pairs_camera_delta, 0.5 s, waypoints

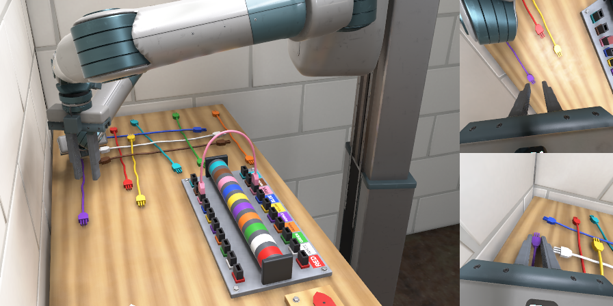R -466 -9 1517, -37 17 91, 89 -22 40, 23. L -336 48 1162, 0 90 44, 99 5 -11, 32. Base. Camera 710, -1 -89 -46

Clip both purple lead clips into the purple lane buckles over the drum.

R: position x=+31 y=-31 z=-12 rotation rx=-26.2 ry=+13.7 rz=-4.2 grip=-23 | L: position x=-10 y=+16 z=+7 rotation rx=-17.5 ry=-5.0 rz=-1.2 | base forward=+0 left=+0 turn_left=+0.0
